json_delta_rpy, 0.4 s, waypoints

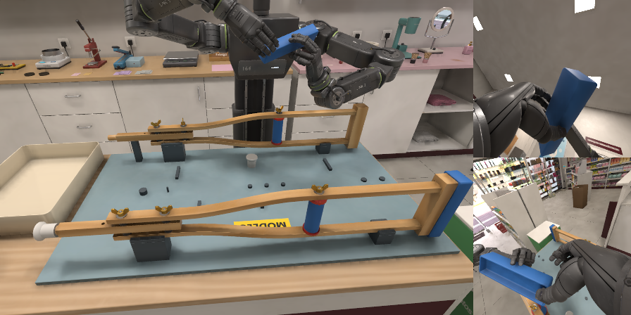R 489 -54 429, -50 59 -63, 85 46 -25, 54, tips 12 6 104, 18 73 106, 3 73 105, -10 73 102, -23 73 92. L 440 26 405, -36 -84 41, -65 -9 -76, 39, tips 12 -12 104, 19 -65 105, 3 -64 105, -9 -36 47, -18 -35 43. Base. Camera 1205 -183 551, -83 6 -55, 8 100 -1

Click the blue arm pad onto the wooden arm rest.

{"right": {"position": {"x": 3.3, "y": -4.3, "z": 3.0}, "rotation": {"roll": -0.1, "pitch": 0.0, "yaw": 0.0}, "grip": 0.63, "thumb": {"thumb_x": 0.0, "thumb_y": 4.0, "thumb_z": 0.0}, "index": {"index_x": 0.0, "index_y": -1.0, "index_z": -0.5}, "middle": {"middle_x": -0.4, "middle_y": 0.0, "middle_z": -0.2}, "ring": {"ring_x": 0.0, "ring_y": -2.0, "ring_z": 0.0}, "little": {"little_x": -1.0, "little_y": 0.0, "little_z": -1.0}}, "left": {"position": {"x": -4.4, "y": 27.1, "z": 13.3}, "rotation": {"roll": 4.5, "pitch": 3.4, "yaw": 1.7}, "grip": 0.31, "thumb": {"thumb_x": 3.6, "thumb_y": -45.0, "thumb_z": -19.5}, "index": {"index_x": -1.6, "index_y": 23.1, "index_z": -6.1}, "middle": {"middle_x": 1.1, "middle_y": 24.7, "middle_z": -10.0}, "ring": {"ring_x": 0.8, "ring_y": 0.6, "ring_z": 0.5}, "little": {"little_x": 0.3, "little_y": -0.1, "little_z": 0.1}}, "base": {"forward": 0.0, "left": -0.1, "turn_left": 0.0}}
